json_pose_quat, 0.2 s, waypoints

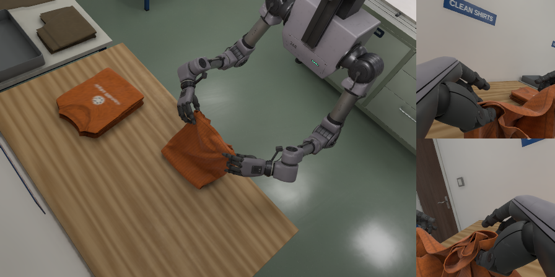R 525 -122 241, 2 84 -54, 91 21 36, 21, tips 15 38 124, 25 96 127, 5 52 128, -13 69 122, -33 70 110. L 525 106 241, 2 -84 -54, -91 21 -36, 14, tips 17 -44 123, 25 -94 128, 5 -51 127, -13 -69 122, -37 -90 109. Base. Camera 1163 404 1362, -45 -31 -84, -74 65 16
{"right": {"position": [0.525, -0.122, 0.241], "rotation": [0.253, -0.480, -0.735, -0.406], "gripper": 0.021, "thumb": [0.015, 0.038, 0.124], "index": [0.025, 0.096, 0.127], "middle": [0.005, 0.052, 0.128], "ring": [-0.013, 0.069, 0.122], "little": [-0.033, 0.070, 0.110]}, "left": {"position": [0.525, 0.106, 0.241], "rotation": [0.250, 0.479, -0.737, 0.406], "gripper": 0.014, "thumb": [0.017, -0.044, 0.123], "index": [0.025, -0.094, 0.128], "middle": [0.005, -0.051, 0.127], "ring": [-0.013, -0.069, 0.122], "little": [-0.037, -0.090, 0.109]}, "base": [0.000, 0.000, 0.000]}

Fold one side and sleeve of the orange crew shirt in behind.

{"right": {"position": [0.524, -0.122, 0.241], "rotation": [0.254, -0.481, -0.734, -0.406], "gripper": 0.006, "thumb": [0.016, 0.047, 0.121], "index": [0.026, 0.096, 0.128], "middle": [0.005, 0.044, 0.124], "ring": [-0.013, 0.069, 0.121], "little": [-0.032, 0.070, 0.110]}, "left": {"position": [0.524, 0.106, 0.243], "rotation": [0.253, 0.480, -0.736, 0.405], "gripper": 0.000, "thumb": [0.016, -0.052, 0.120], "index": [0.025, -0.096, 0.127], "middle": [0.005, -0.043, 0.123]}}
